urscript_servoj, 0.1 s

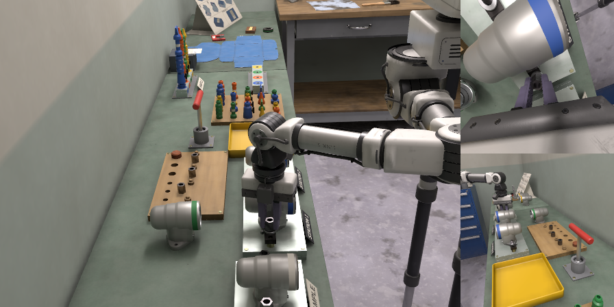R joints -93 96 91 125 86 86 73, 581 198 74, 0 0 -100, -96 27 0, 18. Torso joints 625. Base. Camera 600 1145 746, 6 -88 -46, -100 -4 -5
servoj([-1.6178, 1.6751, 1.5901, 2.1823, 1.4933, 1.4966, 1.2805])
rq_move(213)
set_torso([0.625])
set_base([0.000, 0.000, 0.0000])

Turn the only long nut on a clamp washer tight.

servoj([-1.6212, 1.6505, 1.5742, 2.1858, 1.5099, 1.5169, 1.8188])
rq_move(255)
